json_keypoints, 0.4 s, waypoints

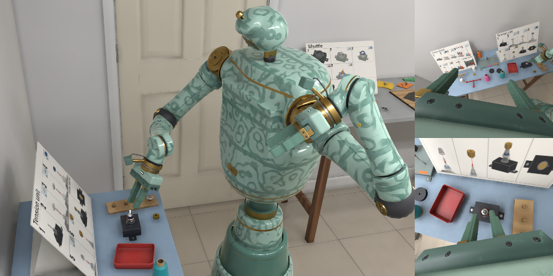R 473 -79 107, 49 7 -87, 14 -99 0, 25. L 321 393 540, 77 -26 -58, -53 -77 -36, 110. Base. Camera 923 1074 1075, -46 -73 -50, -86 50 5
{"right": {"points": [414.1, -87.9, 210.5, 470.3, -57.2, 106.5, 476.7, -101.8, 106.6]}, "left": {"points": [228.6, 423.7, 609.2, 286.7, 342.9, 515.9, 355.7, 442.4, 563.2]}, "base": [0.0, 0.0, 0.000]}

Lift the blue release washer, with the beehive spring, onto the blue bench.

{"right": {"points": [431.9, -84.8, 174.8, 488.0, -54.6, 70.7, 494.2, -99.2, 70.8]}, "left": {"points": [228.7, 423.8, 609.2, 286.8, 343.0, 515.8, 355.8, 442.5, 563.1]}}
